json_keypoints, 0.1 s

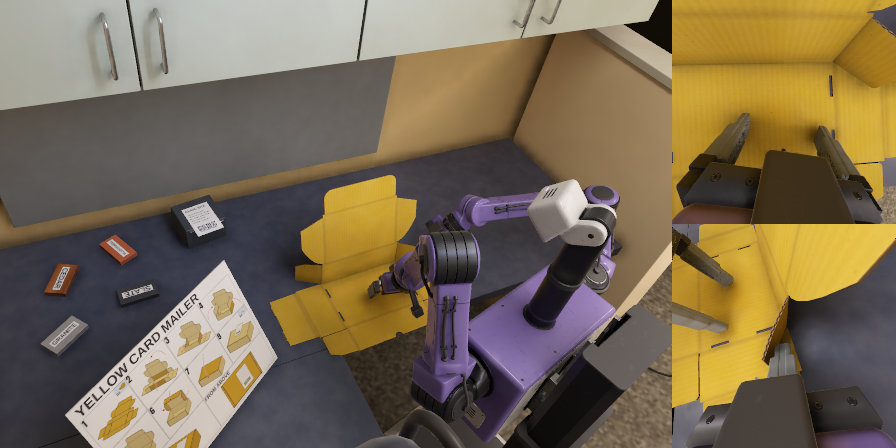R 457 -112 30, 26 66 -71, 94 -35 2, 0. L 405 36 19, 39 -18 -90, -42 -91 0, 93. Base. Camera -154 824 1188, 51 -50 -71, -62 -78 11
{"right": {"points": [426.0, -190.7, 114.3, 447.9, -108.1, 29.4, 466.6, -115.1, 29.8]}, "left": {"points": [358.6, 57.7, 128.0, 381.5, -14.9, 19.4, 428.6, 87.7, 19.5]}, "base": [0.0, 0.0, 0.000]}

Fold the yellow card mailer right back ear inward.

{"right": {"points": [385.0, -145.9, 108.5, 422.3, -66.5, 26.0, 440.6, -73.3, 30.2]}, "left": {"points": [361.3, 57.3, 121.3, 383.7, -15.5, 12.5, 431.2, 88.1, 12.6]}, "base": [-0.1, 0.0, 0.000]}
